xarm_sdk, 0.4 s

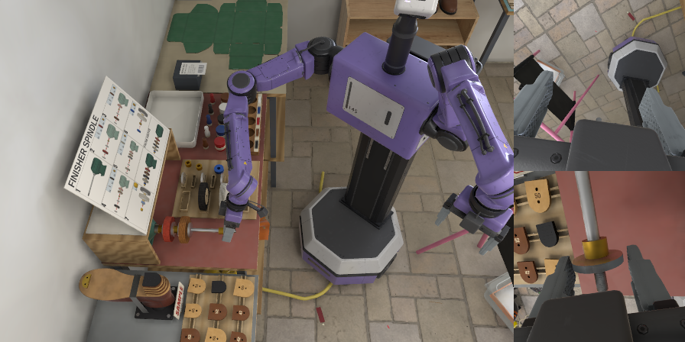R 650 -144 98, 37 -4 -93, -73 -63 -26, 57. L 424 412 492, 0 0 -100, 0 -100 0, 94. Camera 1018 396 1347, -40 -42 -82, -69 73 -4
right.set_servo_cartesian([649.6, -144.2, 98.1, -164.3, -15.0, -53.1])
right.set_gripper_position(518)
left.set_servo_cartesian([423.7, 412.4, 492.3, -180.0, 0.0, 0.0])
left.set_gripper_position(850)

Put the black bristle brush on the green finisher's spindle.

right.set_servo_cartesian([633.8, -143.9, 126.3, -164.4, -13.9, -57.0])
left.set_servo_cartesian([423.3, 412.9, 492.3, -180.0, 0.0, 0.0])
